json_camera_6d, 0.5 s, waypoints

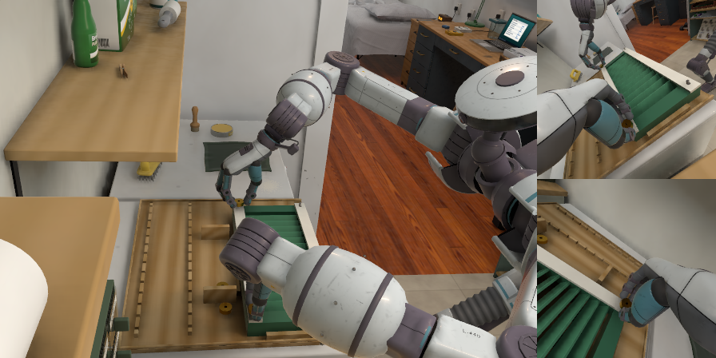R -79 55 1437, -7 88 47, -98 3 -19, 19, tips 20 37 154, 34 76 154, 9 77 155. L -25 256 1079, -8 87 48, 0 48 -88, 18, tips 24 -38 153, 34 -75 154, 8 -77 154. Base. Camera 825, 7 -87 -48
{"right": {"position": [-0.079, 0.055, 1.437], "rotation": [0.181, 0.479, -0.859, -0.981, 0.025, -0.193], "gripper": 0.019, "thumb": [0.020, 0.037, 0.154], "index": [0.034, 0.076, 0.154], "middle": [0.009, 0.077, 0.155]}, "left": {"position": [-0.025, 0.256, 1.079], "rotation": [0.997, 0.068, 0.042, 0.004, 0.482, -0.876], "gripper": 0.018, "thumb": [0.024, -0.038, 0.153], "index": [0.034, -0.075, 0.154], "middle": [0.008, -0.077, 0.154]}, "base": [0.000, 0.000, 0.000]}

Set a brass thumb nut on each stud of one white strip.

{"right": {"position": [-0.078, 0.057, 1.436], "rotation": [-0.381, 0.415, -0.826, -0.921, -0.251, 0.298], "gripper": 0.004, "thumb": [0.023, 0.047, 0.151], "index": [0.033, 0.073, 0.153], "middle": [0.009, 0.072, 0.152]}, "left": {"position": [-0.026, 0.255, 1.081], "rotation": [0.841, 0.312, -0.441, -0.535, 0.368, -0.761], "gripper": 0.003, "thumb": [0.021, -0.052, 0.149], "index": [0.033, -0.072, 0.153], "middle": [0.008, -0.069, 0.150]}, "base": [0.000, 0.000, 0.000]}
